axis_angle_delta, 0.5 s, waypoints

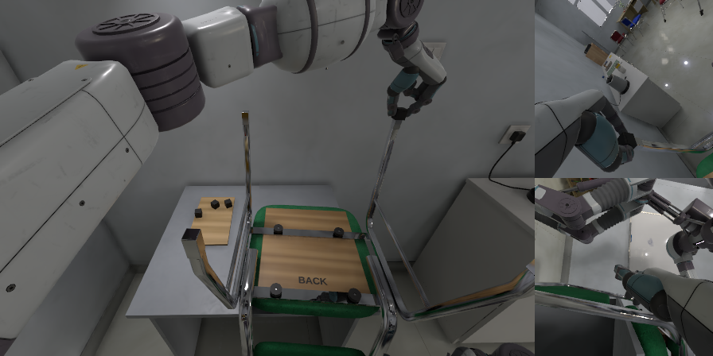R 440 -319 697, 62 69 -37, -61 72 33, 0, tips 83 118 98, 33 101 130, 7 105 137. L 802 -347 1208, 34 -2 -94, 6 100 0, 8, tips 23 -38 153, 24 -76 155, 9 -55 78. Base. Head 0 35. Camera 226 0 1400, 81 0 -58, 0 -100 0

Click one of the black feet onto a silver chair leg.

right position: 0.0 0.0 0.0; thumb: 0.1 0.0 0.0; index: 0.0 0.0 0.0; middle: 0.0 0.0 0.0
left position: 0.3 0.0 -0.5; rotation: 0.01 -0.02 1.00 2.8; gripper: 0.0; thumb: 0.3 -3.1 -1.2; index: 0.5 3.1 -1.4; middle: 0.0 0.0 0.0
base: 0.0 0.0 0.0
